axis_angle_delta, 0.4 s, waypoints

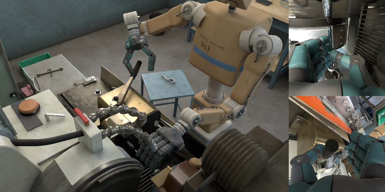R 454 -193 283, 22 62 -76, -75 60 28, 76, tips 0 -53 180, 43 49 184, 14 49 184, -14 49 184, -43 49 184. L 725 210 139, 90 3 -43, -43 -1 -91, 0, tips 0 -9 167, 43 -33 183, 14 -33 183, -14 -33 183, -43 -33 183. Camera 1210 739 1152, -48 -57 -66, -78 63 2

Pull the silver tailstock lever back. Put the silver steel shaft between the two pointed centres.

right position: 0.7 -1.1 0.7; rotation: 0.36 -0.33 0.87 2.5; gripper: 5.0; thumb: 0.0 3.3 -0.6; index: 0.0 0.0 0.0; middle: 0.0 0.0 0.0; ring: 0.0 0.0 0.0; little: 0.0 0.0 0.0
left position: -0.1 0.7 0.0; gripper: 0.0; thumb: 0.0 -1.5 -1.1; index: 0.0 0.8 -0.2; middle: 0.0 0.8 -0.2; ring: 0.0 0.8 -0.2; little: 0.0 0.8 -0.2
